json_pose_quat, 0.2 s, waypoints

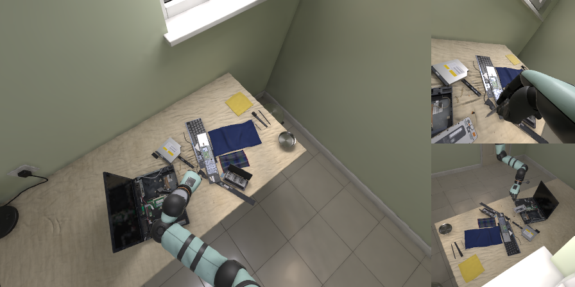R 434 -17 962, 9 5 -100, 48 -88 0, 0, tips 14 39 123, 21 54 125, 5 51 124, -12 43 55, -28 40 51. Base. Camera 246 -34 1777, 31 -22 -93, -59 -81 0
{"arm": {"position": [0.434, -0.017, 0.962], "rotation": [0.013, -0.967, -0.248, -0.048], "gripper": 0.000, "thumb": [0.014, 0.039, 0.123], "index": [0.021, 0.054, 0.125], "middle": [0.005, 0.051, 0.124], "ring": [-0.012, 0.043, 0.055], "little": [-0.028, 0.040, 0.051]}, "base": [0.000, 0.000, 0.000]}

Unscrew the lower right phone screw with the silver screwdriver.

{"arm": {"position": [0.421, 0.003, 0.930], "rotation": [0.006, -0.966, -0.257, -0.026], "thumb": [0.015, 0.047, 0.120], "index": [0.020, 0.044, 0.121], "middle": [0.005, 0.050, 0.124], "ring": [-0.012, 0.042, 0.056], "little": [-0.027, 0.040, 0.051]}}
